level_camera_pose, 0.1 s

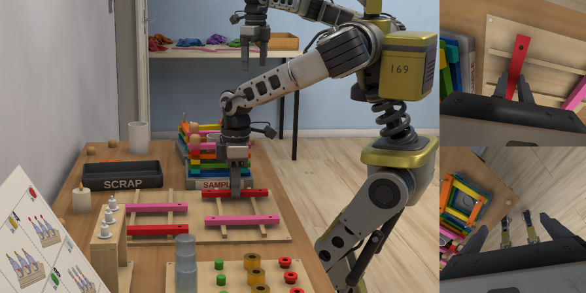R 109 266 1833, 0 100 0, 50 0 87, 110. L 39 484 1310, 0 100 0, 7 0 -100, 21. Base. Camera 509, 0 28 96, 100 -1 0
R527567708500600500550500587110 L510621577500600500507500400021 B500500500

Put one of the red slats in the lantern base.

L510616578500600500507500400000
